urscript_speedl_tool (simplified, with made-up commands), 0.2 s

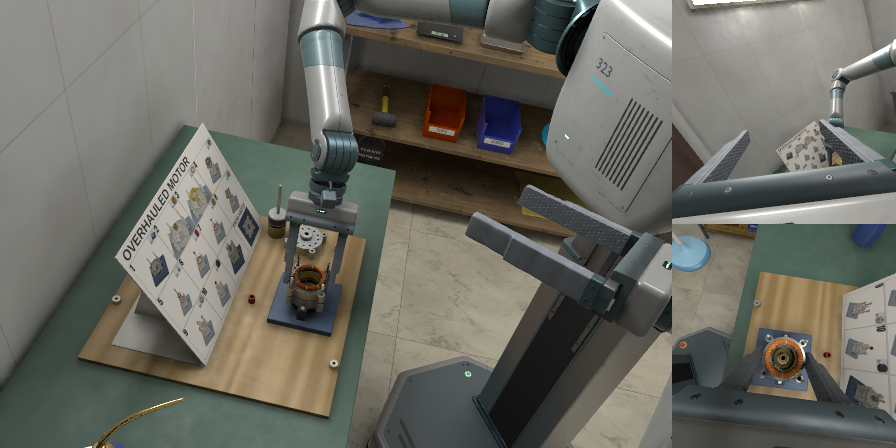R 62 874 770, -7 92 -39, -98 0 18, 75. L 233 392 463, -76 7 65, 64 27 72, 128. Base. Camera 1783, 9 68 73, 99 -13 0

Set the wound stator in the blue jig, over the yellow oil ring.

right: speedl(in_tool([-0.008, 0.000, 0.011, 0.00, 0.00, 0.00]), a=5)
right: rq_move(126)
left: speedl(in_tool([0.000, 0.000, 0.000, 0.00, 0.00, 0.00]), a=5)
left: rq_move(0)
set_base([0.000, 0.000, 0.00])
